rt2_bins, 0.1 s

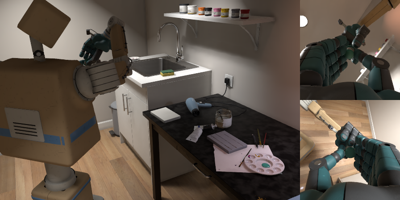R 611 169 1172, -12 68 -73, 76 53 37, 27, tips 0 -28 180, 43 24 184, 14 24 184, -14 24 184, -43 24 184. L 605 198 1135, 16 -55 82, 1 -83 -56, 16, tips 0 22 179, 43 -19 183, 14 -20 183, -14 -20 183, -43 -19 183. Camera -755 -709 1525, 87 33 -37, 33 -94 -5

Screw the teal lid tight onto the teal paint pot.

0 128 128 128 128 128 128 213 128 128 128 128 128 128 128 128 128 128 128 128 128 128 128 128 128 128 128 128 128 254 128 126 127 128 129 128 128 130 128 128 129 128 128 129 128
